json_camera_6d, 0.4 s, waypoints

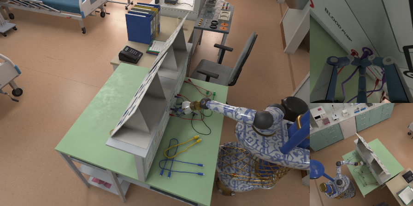R 141 49 1360, -69 18 70, 8 -94 33, 0, tips 0 -8 132, 6 3 129, -7 7 133. Base. Camera 1185, 0 -66 -75
{"arm": {"position": [0.141, 0.049, 1.360], "rotation": [-0.719, -0.283, -0.635, 0.081, -0.941, 0.328], "gripper": 0.000, "thumb": [0.000, -0.008, 0.132], "index": [0.006, 0.003, 0.129], "middle": [-0.007, 0.007, 0.133]}, "base": [0.000, 0.000, 0.000]}

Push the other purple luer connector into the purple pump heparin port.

{"arm": {"position": [0.127, 0.046, 1.364], "rotation": [-0.717, -0.283, -0.637, 0.082, -0.942, 0.326], "gripper": 0.000, "thumb": [0.000, 0.005, 0.123], "index": [-0.005, -0.003, 0.120], "middle": [0.011, -0.007, 0.116]}, "base": [0.000, 0.000, 0.000]}
